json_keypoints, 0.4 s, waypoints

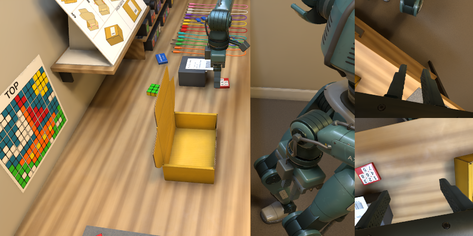R 338 -282 921, 0 1 -100, 38 92 1, 87. L 336 202 922, -1 0 -100, -1 100 0, 26. Base. Camera 660 525 1553, -14 -71 -69, -96 26 -6
{"right": {"points": [338.0, -283.4, 1040.6, 317.9, -331.9, 920.1, 359.0, -233.1, 921.1]}, "left": {"points": [336.6, 203.0, 1041.7, 335.5, 225.4, 921.6, 335.8, 179.4, 921.8]}, "base": [0.0, 0.0, 0.000]}

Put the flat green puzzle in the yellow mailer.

{"right": {"points": [338.4, -282.4, 1040.7, 318.1, -331.4, 920.4, 359.1, -232.5, 920.9]}, "left": {"points": [337.5, 203.4, 1041.6, 336.3, 225.8, 921.5, 336.6, 179.8, 921.7]}, "base": [-3.5, -26.2, 0.090]}
